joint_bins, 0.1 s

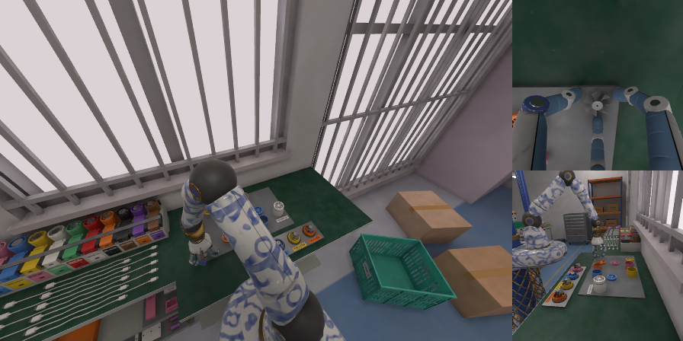R joints -20 41 7 115 -11 25 -25, 432 178 774, 0 0 -100, 50 86 0, 50, tips 0 -33 146, 28 17 146, -29 17 147. Torso joints 514. Base. Camera 18 116 1549, 70 -32 -63, -42 -91 0

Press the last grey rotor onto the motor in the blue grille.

128 128 128 128 128 128 128 76 128 130 128 127 127 128 130 127 128 128 128 128 128
